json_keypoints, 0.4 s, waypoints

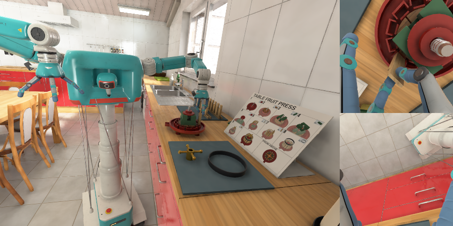R 372 -240 245, 1 0 -100, -13 99 0, 126, tips 0 -95 108, 95 0 109, 0 95 109, -93 0 110. L 409 471 135, 13 -5 -99, -46 -89 -2, 2, tips 0 8 122, 76 0 122, 0 -8 123, -75 0 122. Base. Camera 1104 -155 416, -81 48 -32, 49 87 8
{"right": {"points": [371.4, -240.5, 365.4, 381.4, -312.8, 245.4, 363.0, -167.9, 245.4], "thumb": [0.0, -94.6, 107.7], "index": [94.9, 0.0, 108.8], "middle": [0.0, 95.1, 108.6], "ring": [-92.8, 0.0, 110.1]}, "left": {"points": [392.4, 476.4, 253.4, 403.5, 460.7, 134.5, 413.6, 480.3, 134.9], "thumb": [0.0, 7.6, 122.2], "index": [75.7, 0.0, 122.3], "middle": [0.0, -7.9, 122.8], "ring": [-75.1, 0.0, 121.8]}, "base": [0.0, 0.0, 0.000]}

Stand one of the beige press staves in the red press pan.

{"right": {"points": [370.8, -239.5, 365.1, 381.8, -312.2, 245.4, 363.5, -167.3, 244.8], "thumb": [0.0, -94.7, 107.7], "index": [95.2, 0.0, 108.5], "middle": [0.0, 94.8, 108.9], "ring": [-94.8, 0.0, 108.2]}, "left": {"points": [392.4, 476.5, 243.4, 404.0, 461.6, 124.5, 413.1, 479.4, 124.9], "thumb": [0.0, -7.4, 112.1], "index": [75.9, 0.0, 121.7], "middle": [0.0, 15.4, 106.4]}, "base": [0.1, 0.0, -0.001]}
